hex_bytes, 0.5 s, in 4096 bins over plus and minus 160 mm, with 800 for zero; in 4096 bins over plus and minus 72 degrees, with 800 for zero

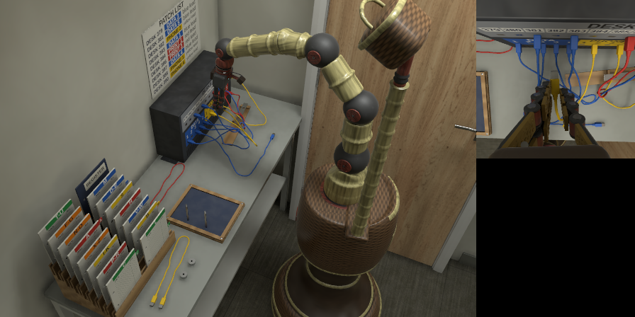R -80 1254 1577, -12 99 4, 37 1 93, 13. Camera 2308, 0 71 71, 100 0 0

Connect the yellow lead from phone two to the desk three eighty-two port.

A1B832A397EA80E846FFF
